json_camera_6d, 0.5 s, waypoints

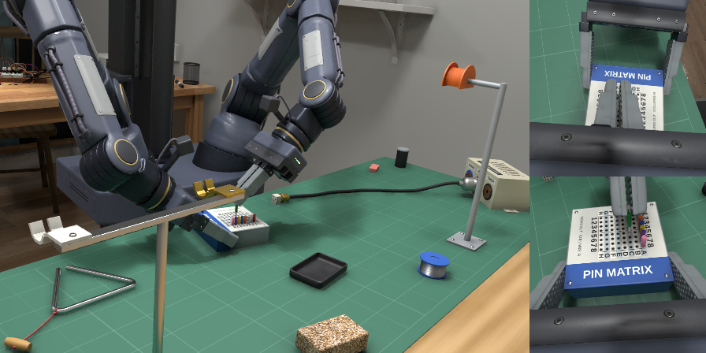R -86 86 938, 64 47 60, 51 32 -80, 100. L -46 34 926, -67 73 -15, -52 -32 79, 3. Camera 410, 10 -94 -32
{"right": {"position": [-0.086, 0.086, 0.938], "rotation": [0.568, -0.822, 0.035, 0.511, 0.319, -0.798], "gripper": 0.100}, "left": {"position": [-0.046, 0.034, 0.926], "rotation": [-0.532, -0.604, -0.593, -0.521, -0.319, 0.792], "gripper": 0.003}}

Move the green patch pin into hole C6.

{"right": {"position": [-0.086, 0.088, 0.939], "rotation": [0.569, -0.822, 0.035, 0.510, 0.319, -0.799], "gripper": 0.090}, "left": {"position": [-0.046, 0.041, 0.927], "rotation": [-0.532, -0.604, -0.593, -0.521, -0.319, 0.792], "gripper": 0.000}}
